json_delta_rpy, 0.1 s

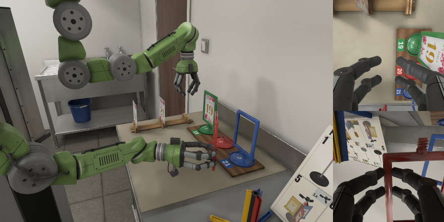R 558 107 143, 100 2 1, -2 99 -10, 8, tips 18 -13 146, 18 11 146, -18 12 146, -18 -12 146. L 431 457 238, 1 0 -100, 87 49 0, 23, tips 19 20 146, 18 -20 147, -18 -19 146, -18 20 146. Base. Camera 540 -463 541, -20 90 -40, 98 21 -2

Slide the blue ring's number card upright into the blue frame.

{"right": {"grip": 0.00}, "left": {"position": {"x": -21.6, "y": 14.4, "z": -5.7}}}
